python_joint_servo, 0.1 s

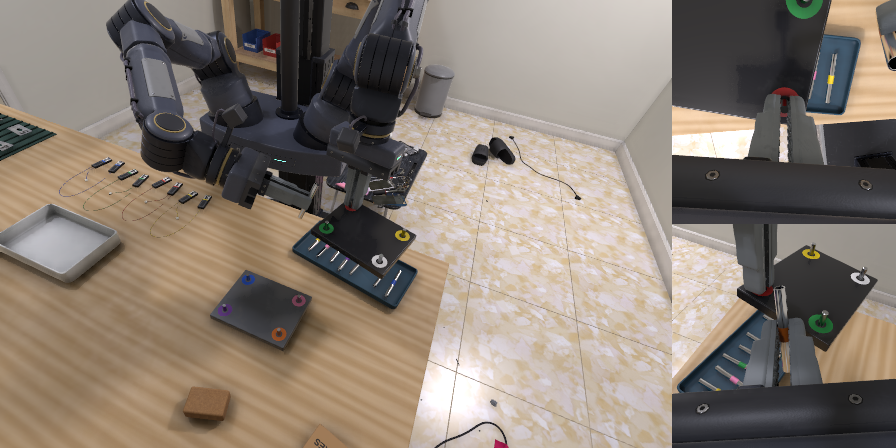R joints -19 71 22 47 34 59 75, 544 268 172, -21 91 -35, 93 29 21, 7. L joints 11 20 3 83 -19 70 -18, 498 344 162, 10 -3 -99, -25 -97 1, 6. Torso joints 424. Camera 967 420 548, -71 -15 -69, -30 95 10
right.servo_j([-0.331, 1.235, 0.392, 0.825, 0.588, 1.026, 1.317])
right.gripper.move(0.007)
left.servo_j([0.197, 0.345, 0.050, 1.449, -0.337, 1.213, -0.323])
left.gripper.move(0.006)
torso.move(0.424)

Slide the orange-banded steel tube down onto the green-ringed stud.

right.servo_j([-0.286, 1.241, 0.464, 0.883, 0.683, 0.922, 1.294])
right.gripper.move(0.000)
left.servo_j([0.196, 0.343, 0.050, 1.451, -0.339, 1.211, -0.322])
left.gripper.move(0.000)
